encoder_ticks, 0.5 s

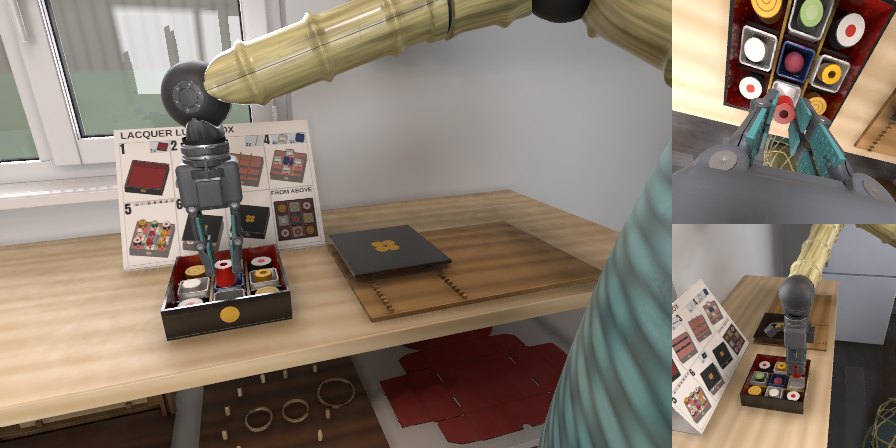R joints 120 -9 73 89 -58 -72 80, 559 352 109, 0 -1 -100, 14 -99 0, 25. Torso joints 525. Base. Camera 29 233 356, 93 -10 -36, -11 -99 -3
3418,1949,2883,3063,1392,1228,2955,25,525,0,0,2048

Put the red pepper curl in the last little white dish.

3401,1943,2864,3071,1375,1252,2964,22,525,0,0,2048
